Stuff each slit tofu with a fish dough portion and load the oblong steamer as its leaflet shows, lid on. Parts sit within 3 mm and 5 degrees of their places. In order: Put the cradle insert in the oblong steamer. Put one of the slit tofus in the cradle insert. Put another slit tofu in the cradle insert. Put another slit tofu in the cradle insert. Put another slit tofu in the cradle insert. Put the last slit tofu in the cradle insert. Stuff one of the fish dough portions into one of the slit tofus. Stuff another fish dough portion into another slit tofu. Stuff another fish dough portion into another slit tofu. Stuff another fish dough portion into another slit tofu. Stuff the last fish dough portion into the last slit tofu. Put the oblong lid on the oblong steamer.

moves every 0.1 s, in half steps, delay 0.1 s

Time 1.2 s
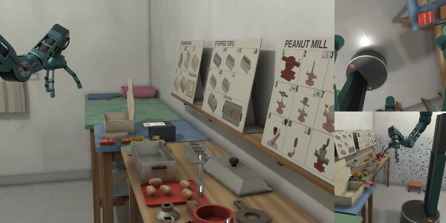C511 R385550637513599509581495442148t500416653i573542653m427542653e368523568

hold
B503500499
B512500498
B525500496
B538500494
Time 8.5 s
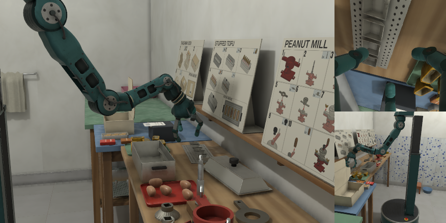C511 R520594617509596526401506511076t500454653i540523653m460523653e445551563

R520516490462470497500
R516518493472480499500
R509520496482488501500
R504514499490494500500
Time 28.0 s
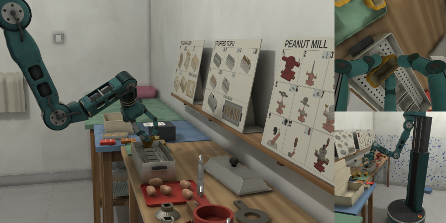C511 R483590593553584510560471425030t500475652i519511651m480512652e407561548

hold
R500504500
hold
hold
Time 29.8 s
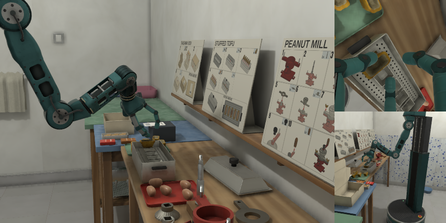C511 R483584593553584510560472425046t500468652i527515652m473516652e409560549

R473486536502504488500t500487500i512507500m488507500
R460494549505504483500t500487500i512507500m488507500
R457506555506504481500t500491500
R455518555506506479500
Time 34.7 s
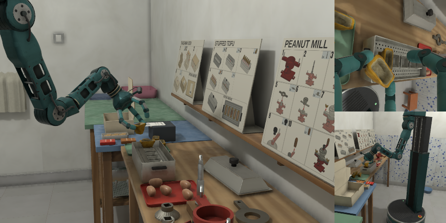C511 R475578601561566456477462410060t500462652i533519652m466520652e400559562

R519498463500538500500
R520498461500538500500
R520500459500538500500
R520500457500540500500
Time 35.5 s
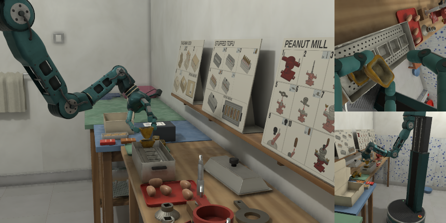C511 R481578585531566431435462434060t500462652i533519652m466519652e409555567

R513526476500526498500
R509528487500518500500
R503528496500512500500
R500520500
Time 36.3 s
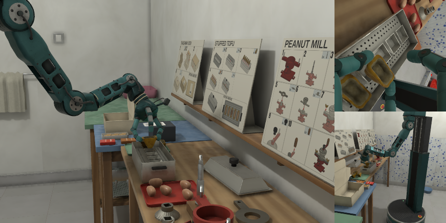C511 R484585579516565426422462449060t500462652i533519652m466519652e414553568

R502512500497500504500
R502520500
R500524500500500502500
R500522500
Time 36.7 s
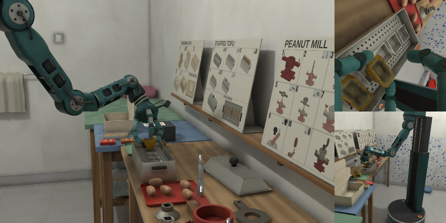C511 R484588579515565425423460450060t500462652i533519652m466519652e414552568

R500518500
R500510500
hold
hold
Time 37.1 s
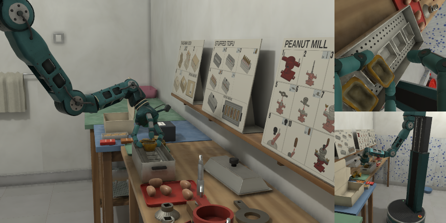C511 R484591579515565425423460450060t500462652i533519652m466519652e414552568

R500500500
Rt500502500i499500500m501498500
Rt500501500m500499500
R500498500t500499500i501500500m499500500
Rt500498500i502501500m499501500
Rt500497500i503502500m498501500
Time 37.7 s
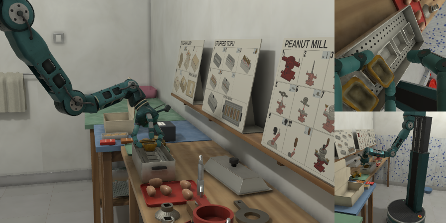C511 R484591579515565425423460450061t500461652i533519652m466520652e414552568

R500496498t500497500i503502500m498501500
R501492496t500494500i505503500m495503500
R501478496t500492500i507504500m493504500
R500460500500496500500
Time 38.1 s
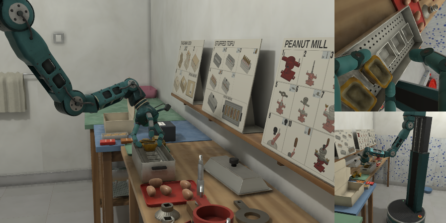C511 R484590579515565426423460450070t500456652i537521652m462522652e414553568

R498440510500478500500
R494434523500458500500i502501500
R487450544500444498500
R484474562500436498500
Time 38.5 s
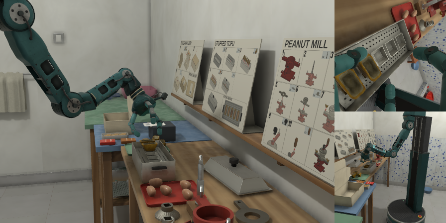C511 R484578582530565430435461435081t500451652i542524652m458524652e412554566

R483500570498434500500
R485516568498434500500
R485526566500434500500
R488526565502432498500
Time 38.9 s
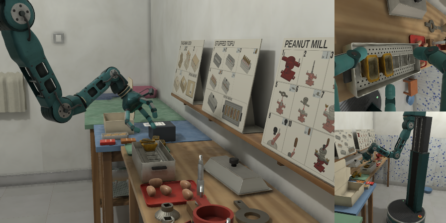C511 R481579598561565455476461411081t500451652i542524652m458524652e402559561

R488526563502432498500
R488528563502434498500
R488528563500436500500
R490528563500438500500
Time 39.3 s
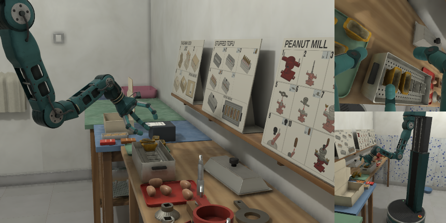C511 R479585612576564488518461410081t500451652i542524652m458525652e398561556

R490526561502444500500
R491524557502452500500
R493520549500466500500
R494516544500478500500
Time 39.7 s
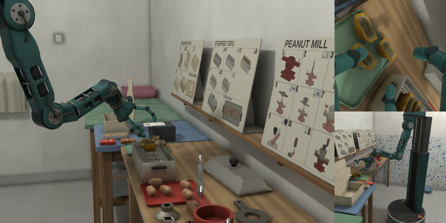C511 R477589624576564512545461420081t500451652i542524652m458525652e398562555

R495510528
R498504510500496500500
hold
hold
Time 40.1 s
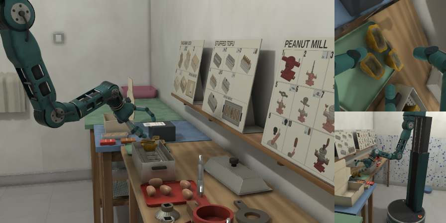C511 R477591629575564517551461423081t500451652i542524652m458525652e400561557

R504516499t500501500i499499500m501499500
R508530500500498500500i500500501m501500500
R512538502
R510536502
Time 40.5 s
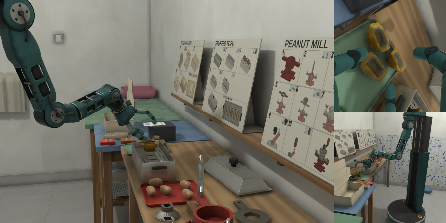C511 R478596629575564518551461424080t500452652i542524653m458524652e400561557

R508530501
R506524501
R504514501
hold
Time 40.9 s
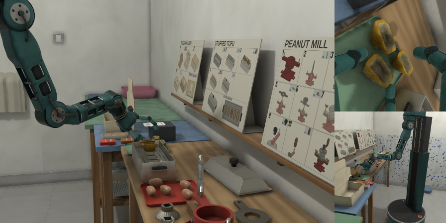C511 R480601629575564518552461424080t500452652i542524653m458524652e400561557

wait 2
Rt500505500i495497499m505497500
Rt500510500i491495499m509495500
Rt500502500i497498499m503498500
Rt500501500i499499500m501500500
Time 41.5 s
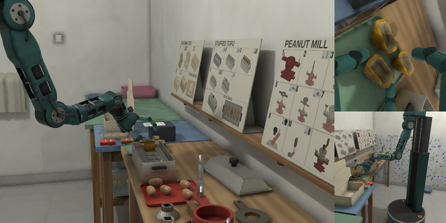C511 R480601629575564518552461424067t500458652i537521652m463521652e400561557

Rt500503500i497498500m503498500
Rt500504500i497498500
Rt500501500i499499500m501499500
Rt500501500i499499500m501499500
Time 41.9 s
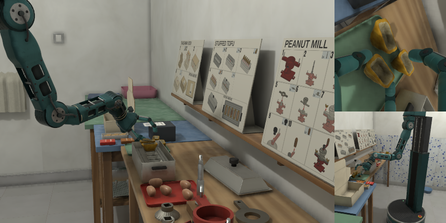C511 R480601629575564518552461424064t500460652i535520652m465520652e400561557

Rt500502500i498499500m502499500
Rm503498500
R500498500t500503500i498499500
R500494500m503498499
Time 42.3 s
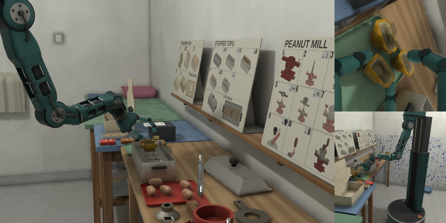C511 R480601629575564518552461424062t500460653i533519652m465520652e400561557

R500482500t500503499i498499499
R500464500500502500500m504498499
R501442492500512500500i499499500
R502424478500530500500
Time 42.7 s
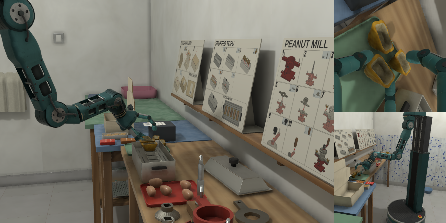C511 R480598629575564518551461423059t500461652i531518651m466520652e401561557

R506424458500548500500
R508438436500556500500
R511458423500560500500
R512472417500560500500
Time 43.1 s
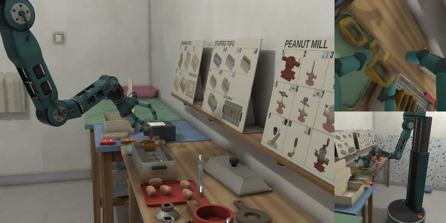C511 R481583620577564496528462412058t500462652i531518652m467519652e401560559

R511478419498560500500
R511484419498560500500
R511484421498560500500
R513484419498560500500
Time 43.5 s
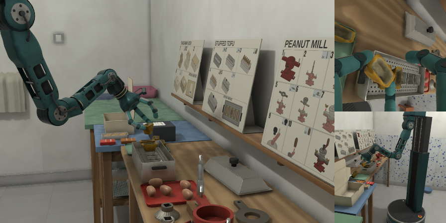C511 R482578603568564465490462408058t500462652i531518652m467519652e402560560

R513482419498560500500
R514484415500560500500
R514490415500558498500
R514498415498556500500
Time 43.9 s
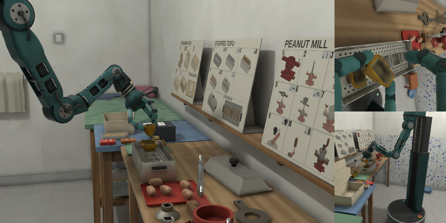C511 R484575585548564440453461421058t500462652i531518652m467519652e406558562

R514516427498550500500
R510536445498542500500
R506548467500532500500
R503548486500520500500
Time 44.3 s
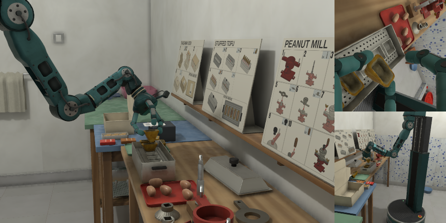C511 R486579568521564426426461445058t500462652i531518652m467519652e412555562

R501536496500510500500
R500518502
hold
hold
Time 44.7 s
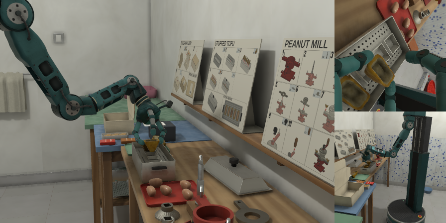C511 R486585567516564425422461451058t500462652i531518652m467519652e413555562

hold
R500504502500500502500
R502512502498502502500
R502520502498502502500
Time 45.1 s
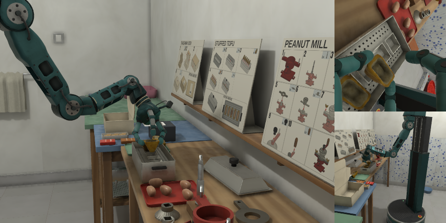C511 R486586568515564424423460451058t500462652i531518652m467519652e413555562

R502524502
R500522500
R500518500
R498512500
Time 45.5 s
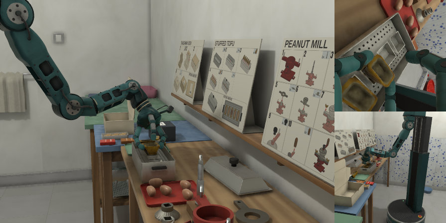C511 R486590568515563424422460452058t500462652i531518652m467519652e413555562

hold
R500500500
hold
Rt500502500m501499500
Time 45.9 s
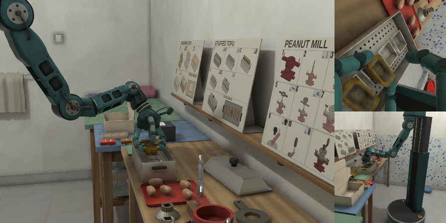C511 R486592568515563424422460452058t500462652i531518652m467519652e413555562

Rt500501500m501500500
R500498500t500499500m499500500
R500498498t500498500i501501500m499501500
R500498498t500497500i502501500m498501500
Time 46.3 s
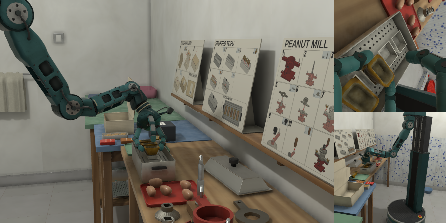C511 R486591568515563424422460451059t500461652i531518652m467519652e413555562

R501496496t500497500i503502500m498501500
R501492496t500495500i507504500m495503500
R500482498t500492500i510506500m492504500
R500472500t500493500
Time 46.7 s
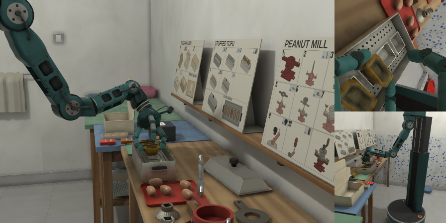C511 R487590567515563424422460451068t500456652i536521652m463521652e413555562

R500460500
R500456500
R500470500
hold
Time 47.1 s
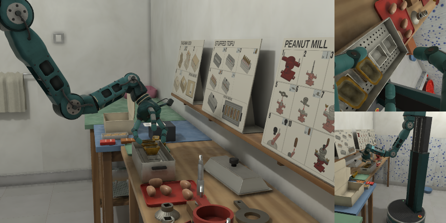C511 R487582567515563424422460451081t500451652i542524652m458524652e414555562

hold
hold
R499498528510492502500t500506500i495497500m505497500
R499498557523484506500t500511500i490494500m510494500
R499500579535476509500t500512500i490494500m510494500
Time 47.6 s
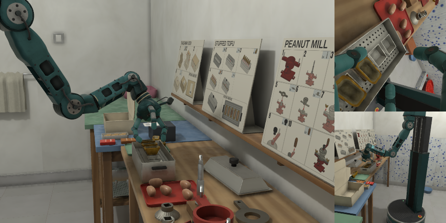C511 R487582569516565426423460449079t500452652i542524652m459524652e414554563

R500504586543470510500t500511500i490494500m510494500
R500506587547466511500t500502500i497498500m503498500
R500506586549464511500t500501500
R501508582551464512500t500501500i500500501m501500500
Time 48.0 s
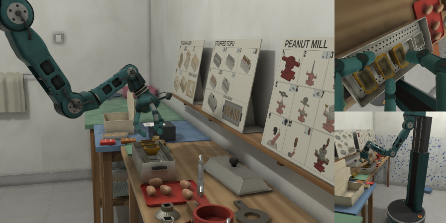C511 R487583587524584450438473426053t500465652i530518652m470517652e415554563

R501510580551464512500t500503500i497498500m503498500
R502512578551466512500t500502500i499499500m502499500
R502512578550466514500t500502499i497498499m502499499
R501512580550464514500t500502499i497498499m502499499
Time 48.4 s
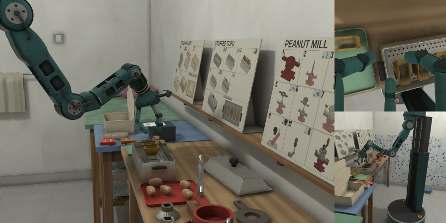C511 R487585605524596488461498408050t500466652i529517652m471517652e416554560

R503512580551464512500t500501500i498499500
R503514582549466511500t500501500i499499500m502499500
R503516582547468511500
R504518576541472510500t500499501i501501501m499501501
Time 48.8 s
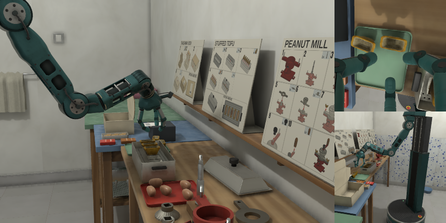C511 R487588625512595530486532406046t500468652i527516652m473515651e422552559

R503520568535476507500
R503518558526484505500
R502516545518490503500
R501510527
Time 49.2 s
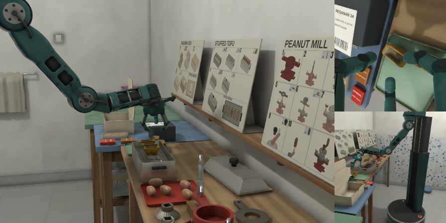C511 R487591637503587550497550413048t500467653i528516653m472516652e427548562

hold
hold
hold
R500516502
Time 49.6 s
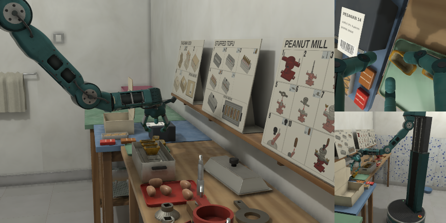C511 R487592641501585553498553415049t500467653i528516653m472516652e429546563

R501534504
R501542506
R501540506
R501532506
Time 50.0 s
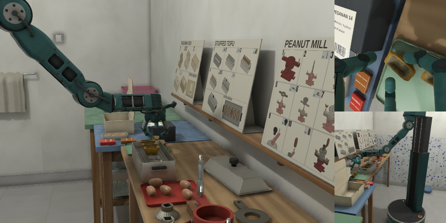C511 R488599642501585553498553415049t500467653i528516653m472516652e430544564

R499526504
R500514502
hold
hold
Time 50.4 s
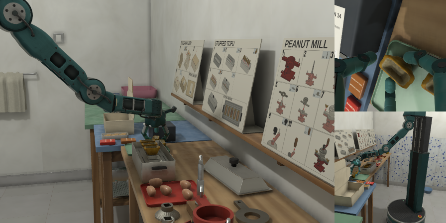C511 R488603643501585553498553415049t500467653i528516653m472516652e432542566

hold
Rt500506500i494497500m505497500
Rt500511500i490494500m509495500
Rt500503499i496498499m503498499
Rt500502500i498499500m501499500
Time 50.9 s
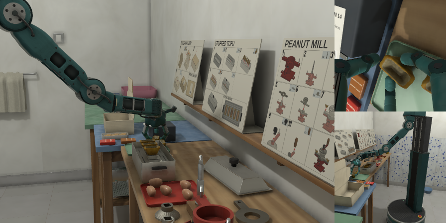C511 R488603643501585553498553415034t500475653i522513653m478513652e432542566

Rt500501500i499499499m501500500
Rt500504500i495497499m504498500
Rt500503499m504498499
hold
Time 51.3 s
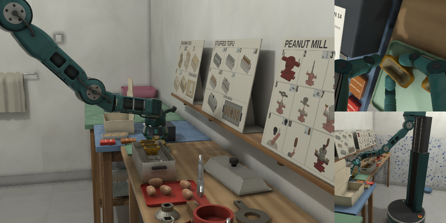C511 R488603643501585553498553415032t500476652i521512652m478513653e432542566

hold
hold
R500500500
Ri498499499
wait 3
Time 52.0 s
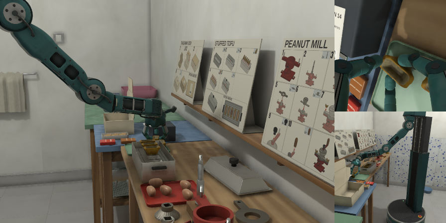C511 R488603643501585553498553415030t500477652i520512652m479512652e432542566

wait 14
Ri498499499
hold
hold
hold
hold
hold
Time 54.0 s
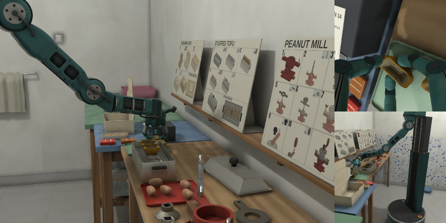C511 R488603643501585553498553415030t500477652i520511652m479512652e432542566

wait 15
R500498500
R500496500
R500482500
R500462500
R501438494500506500500
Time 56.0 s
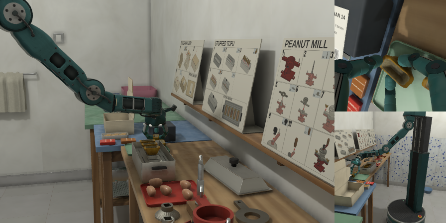C511 R488599643501585553498553415030t500477652i520511652m479512652e431543565

R499416484500518500500
R500412459500528500500
R501424431500534500500
R504446405500536500500
